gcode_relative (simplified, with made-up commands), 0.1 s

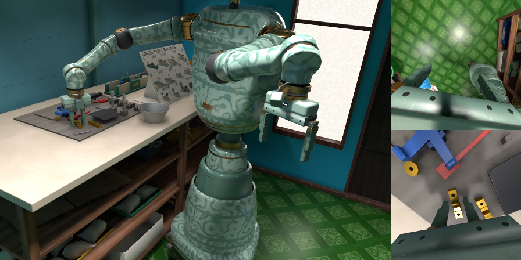R 546 -373 22, 0 1 -100, -100 4 0, 35. L 411 555 269, 0 0 -100, 0 -100 0, 110. Base. Camera 1044 972 603, -60 -70 -39, -77 63 7

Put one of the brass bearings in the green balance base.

T1 G91 G1 X-0.5 Y-0.1 Z-0.8 A0.0 B0.0 C0.0 S0.0
